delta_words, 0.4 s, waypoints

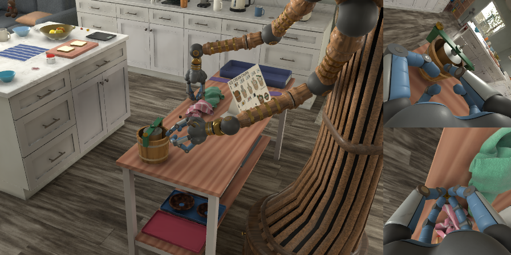R 43 1031 2148, 0 100 0, 71 0 -70, 15, tips 0 -17 178, 17 0 178, 1 18 178, -18 0 178. L -79 927 1546, -92 31 24, -30 -95 8, 15, tips 0 0 178, 34 0 132, 0 -34 132, -34 0 132. Base. Camera 1714, 1 50 87, 100 -2 0

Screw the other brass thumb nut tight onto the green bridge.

R left 3 up 71 near 10 ccw 1 close 15t500507496i489500494m500489494r511500494 L right 0 tipaway 0 close 4t500496498i500500501m500500500r500500500 B500500500
